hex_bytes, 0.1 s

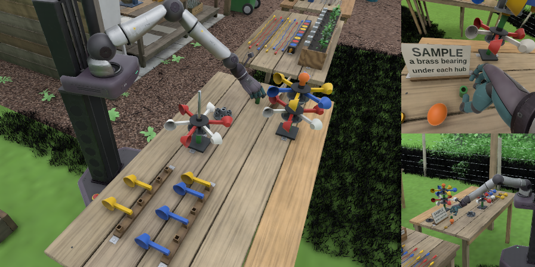R 315 773 1184, 37 89 28, 60 0 -80, 23, tips 16 20 107, 17 73 107, 6 44 74, -10 40 66, -21 39 59. Base. Camera 827, 1 66 75, 100 -2 0

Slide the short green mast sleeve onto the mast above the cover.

800800800800800800C22800800800800800800800800800800800800800800800800800800
